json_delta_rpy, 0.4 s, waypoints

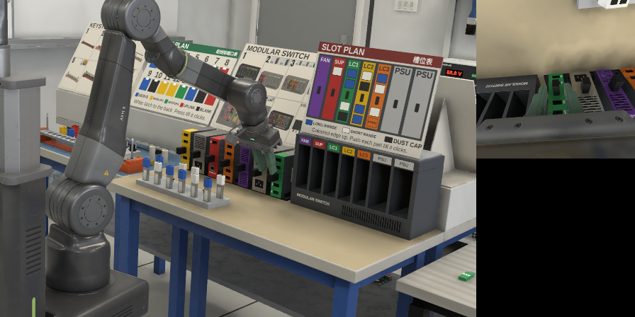R 556 -210 96, 42 -10 -90, 21 98 -1, 28. Base. Camera -1108 -1046 574, 85 47 -24, 50 -86 7

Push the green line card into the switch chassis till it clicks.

{"arm": {"position": {"x": 30.3, "y": -6.7, "z": -60.9}, "rotation": {"roll": 0.4, "pitch": -0.2, "yaw": 0.0}}, "base": {"forward": 0.0, "left": 0.2, "turn_left": 0.0}}
